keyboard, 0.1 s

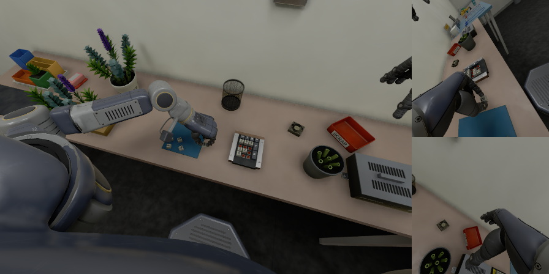R 443 304 300, 0 100 0, 30 0 95, 96, tips 15 -12 123, 21 106 124, 4 106 125, -13 107 122, -28 104 102. L -4 545 302, 0 100 0, -99 0 12, 3, tips 15 -33 125, 16 -59 126, 6 -44 70, -10 -40 62, -21 -40 56. Base. Head 17 59. Camera 1469, 0 86 52, 100 0 0

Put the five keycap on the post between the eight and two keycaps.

L> d25 r2 w2 e1 x3
